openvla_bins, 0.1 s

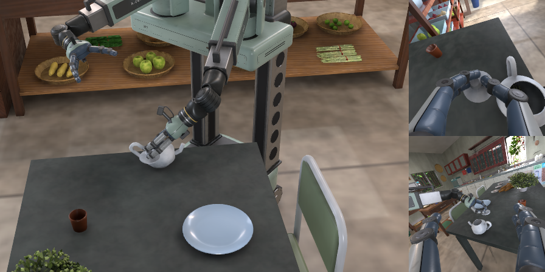R -358 -234 1856, 61 51 -61, -77 57 -29, 126, tips 0 -75 146, 12 74 147, -12 74 147. L -170 43 1745, -74 62 26, 4 -35 94, 8, tips 0 15 145, 12 -2 144, -12 -18 147. Camera 1149, -1 -82 -58

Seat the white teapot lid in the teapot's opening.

128 128 128 128 128 128 255 128 128 128 128 128 128 128 128 128 129 123 131 128 134 132 0 128 128 128 128 128 128 128 128 128
